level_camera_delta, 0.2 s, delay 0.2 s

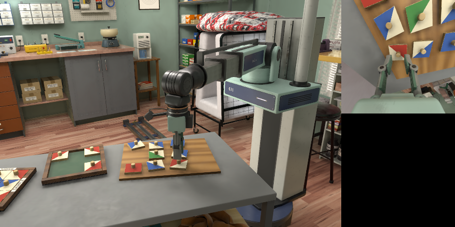R 15 414 769, 0 100 0, 19 0 98, 31. Base. Camera 475, -1 34 94, 100 3 0

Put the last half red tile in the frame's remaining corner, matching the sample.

R500522500 B500500500
